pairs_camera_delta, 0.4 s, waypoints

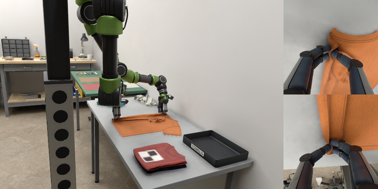R -176 160 1449, -5 96 27, 40 26 -88, 0, tips 0 -7 143, 12 8 145, -12 9 145. L 153 140 1578, -5 96 27, 41 26 -87, 0, tips 0 8 143, 12 -7 145, -12 -8 145. Base. Camera 1372, 5 -96 -27

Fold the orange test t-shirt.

R: position x=+4 y=-21 z=-12 grip=+1 thumb thumb_x=+0 thumb_y=+6 thumb_z=-3 index index_x=+0 index_y=-5 index_z=-2 middle middle_x=+0 middle_y=-4 middle_z=-1 | L: position x=+3 y=-21 z=-11 thumb thumb_x=+0 thumb_y=-5 thumb_z=-2 index index_x=+0 index_y=+5 index_z=-2 middle middle_x=+0 middle_y=+4 middle_z=-1 | base forward=+0 left=+0 turn_left=+0.0
